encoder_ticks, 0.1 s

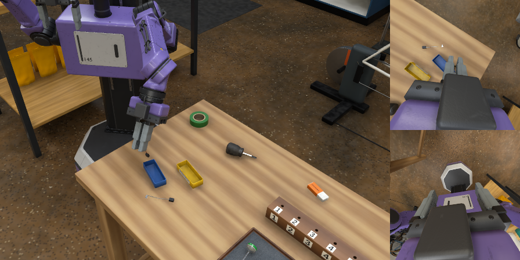R joints 152 15 78 74 91 143 -172, 358 -26 266, 0 0 -100, 0 -100 0, 94. L joints 136 -4 -27 52 64 -73 -23, 723 292 117, 53 -19 -83, -33 -94 0, 10. Torso joints 467. Camera 1469 514 836, -75 -8 -65, -11 99 1
3782,2217,2932,2894,3089,3676,86,94,3592,1998,1742,2635,2781,1214,1790,10,467

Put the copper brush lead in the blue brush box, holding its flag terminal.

3782,2217,2932,2894,3088,3676,85,94,3612,2009,1744,2669,2782,1230,1750,8,467
